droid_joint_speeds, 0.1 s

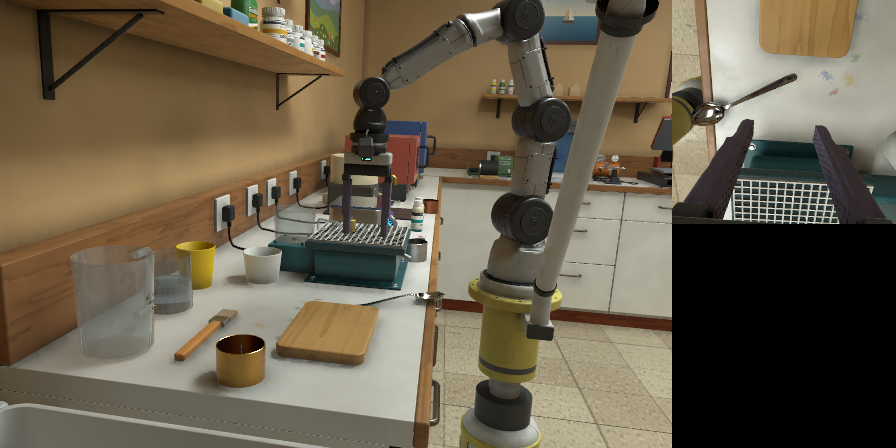R joints -22 -5 18 111 0 56 113, 286 113 141, 0 0 -100, 100 -2 0, 57. Camera 157 1072 343, 18 -96 -20, -98 -19 3

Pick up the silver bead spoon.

[-0.30, -0.03, 0.18, 0.21, 0.01, -0.34, 1.41, 0.29]
